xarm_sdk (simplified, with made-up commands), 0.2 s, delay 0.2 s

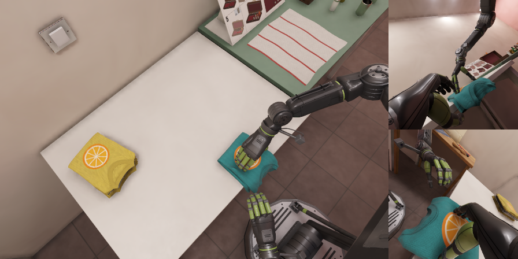R 444 -7 23, -1 2 -100, -4 100 2, 96, tips 15 -12 123, 21 106 124, 4 107 125, -13 106 122, -28 102 104. L 320 105 13, 71 -50 -50, -42 28 -87, 60, tips 15 -10 124, 21 -84 125, 4 -84 125, -13 -85 121, -28 -87 109. Base. Camera 367 337 942, 33 -26 -91, -70 -72 -4
right.set_servo_cartesian([444.0, -6.5, 23.3, 179.0, -0.3, -177.5])
right.set_gripper_position(850)
right.move_thumb(15.2, -11.7, 123.2)
right.move_index(21.2, 106.2, 124.0)
right.move_middle(4.5, 107.3, 125.1)
right.move_ring(-12.9, 105.9, 121.7)
right.move_little(-27.6, 101.6, 103.7)
left.set_servo_cartesian([319.8, 105.2, 13.0, -120.1, -0.6, -124.8])
left.set_gripper_position(527)
left.move_thumb(14.6, -9.7, 124.1)
left.move_index(21.5, -84.3, 125.4)
left.move_middle(4.0, -84.1, 125.1)
left.move_ring(-12.8, -85.0, 121.4)
left.move_little(-27.7, -86.5, 109.4)
base.move(0.0, 0.0, 0.0)

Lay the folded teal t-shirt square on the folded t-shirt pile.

right.set_servo_cartesian([442.6, -6.2, 23.3, 179.1, -0.4, -177.3])
right.move_thumb(15.6, -11.4, 123.6)
right.move_index(21.2, 104.8, 124.8)
right.move_middle(4.1, 106.2, 124.9)
right.move_ring(-12.8, 106.1, 121.7)
right.move_little(-28.0, 103.8, 102.2)
left.set_gripper_position(531)
left.move_thumb(14.7, -10.1, 124.1)
left.move_index(21.4, -84.0, 125.4)
left.move_ring(-12.7, -84.7, 121.4)
left.move_little(-27.6, -86.5, 109.4)
base.move(0.1, 0.0, 0.0)
